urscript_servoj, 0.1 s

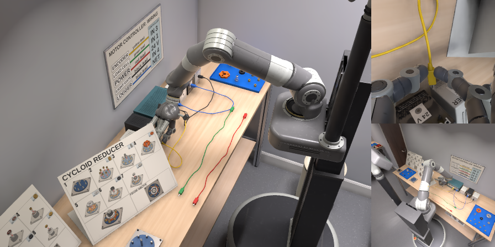R joints -22 56 -34 103 -76 -72 67, 623 108 69, 11 56 -82, 34 76 56, 7, tips 0 -20 175, 30 103 174, 0 11 177, -30 95 176. Torso joints 871. Camera 126 1300 1346, 23 -70 -68, -96 -30 -1
servoj([-0.3797, 0.9769, -0.5913, 1.8051, -1.3311, -1.2582, 1.1609])
rq_move(243)
set_thumb([0.000, -0.020, 0.175])
set_index([0.030, 0.103, 0.174])
set_middle([0.000, 0.011, 0.177])
set_ring([-0.030, 0.095, 0.176])
set_torso([0.871])

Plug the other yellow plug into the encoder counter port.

servoj([-0.3779, 1.0090, -0.5560, 1.7340, -1.3240, -1.2626, 1.1524])
rq_move(254)
set_thumb([0.000, -0.001, 0.168])
set_index([0.030, 0.108, 0.170])
set_middle([0.000, -0.015, 0.165])
